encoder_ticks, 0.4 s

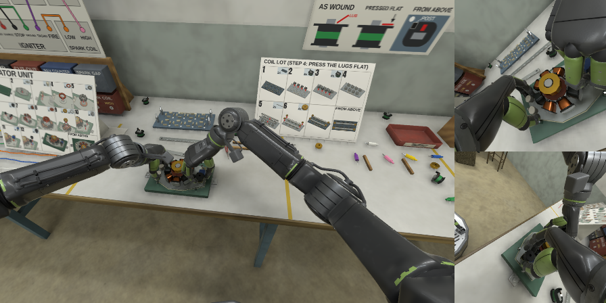R joints 55 9 -50 71 75 -81 -54, 502 40 858, 1 2 -100, -14 99 2, 23, tips 16 27 125, 26 64 126, 6 67 125, -10 43 56, -22 42 51. L joints 71 45 -88 98 45 -56 53, 555 175 839, 0 2 -100, -98 21 0, 42, tips 15 -18 124, 24 -71 125, 6 -78 126, -10 -43 56, -22 -42 51. Torso joints 405. Base. Head -6 46. Camera 105 -6 1375, 69 -7 -72, -10 -100 0
2676,2151,1479,2855,2906,1130,1437,23,16,27,125,26,64,126,6,67,125,-10,43,56,-22,42,51,2861,2557,1046,3160,2565,1412,2647,42,15,-18,124,24,-71,125,6,-78,126,-10,-43,56,-22,-42,51,405,0,0,2048,1984,2569

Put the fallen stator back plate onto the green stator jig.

2677,2151,1479,2857,2907,1128,1439,33,15,22,125,24,71,126,7,71,125,-10,41,62,-21,41,56,2929,2573,1052,3195,2629,1365,2630,54,15,-13,124,23,-81,125,6,-81,125,-10,-41,62,-21,-40,56,405,0,0,2048,1984,2570
